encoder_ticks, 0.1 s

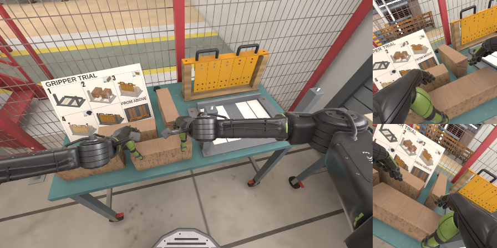R joints 73 25 -98 105 31 -60 85, 479 28 149, 3 18 -98, 96 27 8, 93, tips 15 -7 124, 21 101 125, 4 101 125, -12 102 122, -28 101 104. L joints 62 62 -92 128 16 -62 108, 441 183 153, 16 -31 -94, -96 -26 -8, 93, tips 15 7 124, 21 -101 125, 4 -101 125, -12 -102 122, -28 -101 104. Torso joints 458. Base. Head 0 50. Camera 99 2 683, 64 0 -77, 0 -100 0
2883,2329,933,3246,2399,1365,3018,93,15,-7,124,21,101,125,4,101,125,-12,102,122,-28,101,104,2752,2748,999,3501,2234,1348,3272,93,15,7,124,21,-101,125,4,-101,125,-12,-102,122,-28,-101,104,458,0,0,2048,2048,2616

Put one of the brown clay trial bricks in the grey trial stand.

2856,2321,912,3214,2361,1395,3033,93,15,-7,124,21,101,125,4,101,125,-13,102,122,-28,101,104,2714,2731,989,3464,2184,1376,3291,93,15,7,124,21,-101,125,4,-101,125,-13,-102,122,-28,-101,104,458,0,0,2048,2048,2616
